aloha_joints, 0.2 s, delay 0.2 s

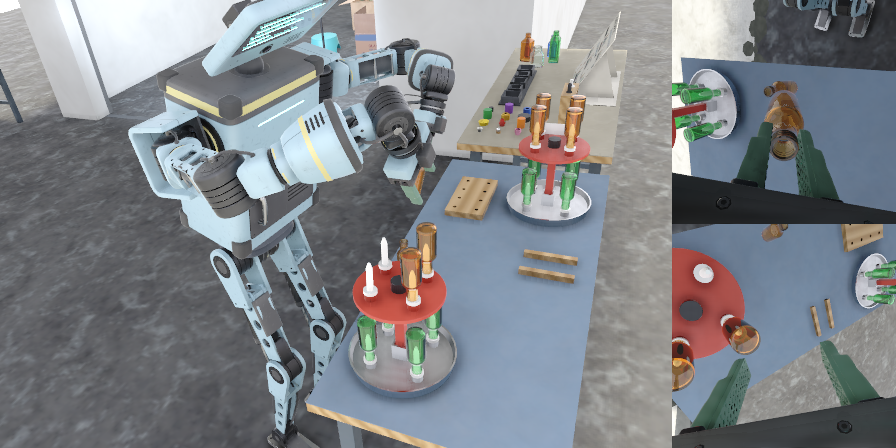R joints 112 26 -79 68 113 -87 41, 553 -90 448, 1 48 -88, -11 87 48, 66. L joints 90 77 -76 125 -70 73 -133, 346 259 297, 0 -49 -87, -2 87 -49, 23. Torso joints 504. Base. Camera 1043 -932 995, -55 64 -54, 80 59 -11
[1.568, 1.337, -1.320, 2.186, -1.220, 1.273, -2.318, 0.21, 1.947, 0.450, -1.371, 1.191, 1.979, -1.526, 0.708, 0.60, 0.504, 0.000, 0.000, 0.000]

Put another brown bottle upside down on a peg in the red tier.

[1.578, 1.246, -1.270, 2.073, -0.978, 1.130, -2.397, 0.00, 1.884, 0.541, -1.224, 1.234, 2.124, -1.432, 0.711, 0.60, 0.505, 0.000, 0.000, 0.000]
